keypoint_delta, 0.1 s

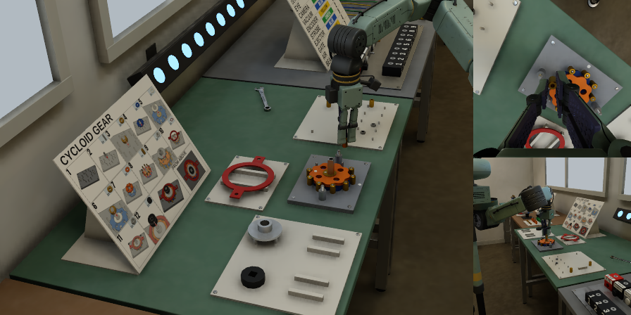R 222 809 1425, 1 100 1, 22 1 -97, 11. Base. Camera 912, -3 52 86, 100 6 0

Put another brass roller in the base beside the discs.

R495519490500501494498501503 B500500500
